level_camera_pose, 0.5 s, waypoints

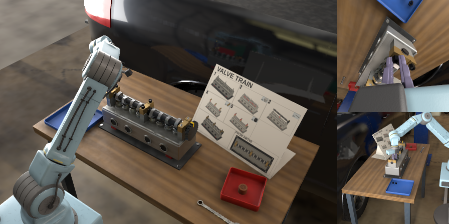R -252 837 1148, 0 100 0, -20 0 98, 12. Base. Camera 1030, 0 64 77, 100 0 0
R437709537500600500480500598012 B500500500

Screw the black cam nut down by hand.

R436710537500600500545500589000 B500501500
